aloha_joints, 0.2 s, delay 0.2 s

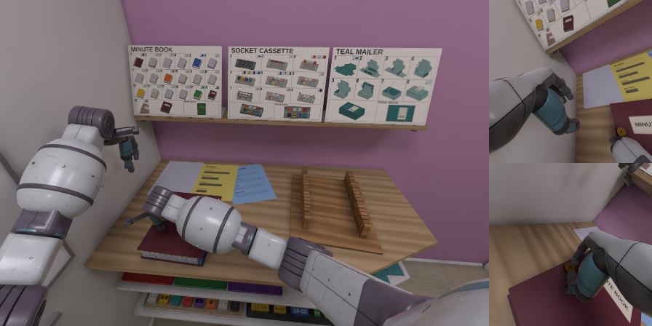R joints 51 16 -50 83 12 -70 46, 798 4 53, 7 1 -100, 100 3 7, 5, tips 23 40 131, 26 76 135, 9 55 79. L joints 67 8 -31 69 23 -78 15, 922 39 282, 6 -2 -100, -98 20 -6, 52, tips 21 -22 153, 30 -94 154, 6 -94 154. Torso joints 558. Base. Head -26 34. Camera 123 -41 737, 75 -36 -56, -44 -90 0
[1.173, 0.146, -0.537, 1.208, 0.407, -1.364, 0.270, 0.43, 0.021, -0.022, 0.153, 0.030, -0.094, 0.154, 0.006, -0.094, 0.154, 0.888, 0.273, -0.869, 1.443, 0.210, -1.229, 0.797, 0.04, 0.023, 0.040, 0.131, 0.026, 0.076, 0.135, 0.009, 0.055, 0.079, 0.558, 0.000, 0.000, 0.000, -0.452, 0.593]

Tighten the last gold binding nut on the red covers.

[1.172, 0.148, -0.536, 1.209, 0.409, -1.363, 0.269, 0.44, 0.021, -0.022, 0.153, 0.030, -0.094, 0.154, 0.006, -0.094, 0.154, 0.880, 0.231, -0.858, 1.433, 0.120, -1.313, 0.907, 0.00, 0.028, 0.056, 0.124, 0.030, 0.060, 0.126, 0.009, 0.055, 0.079, 0.558, 0.000, 0.000, 0.001, -0.452, 0.593]
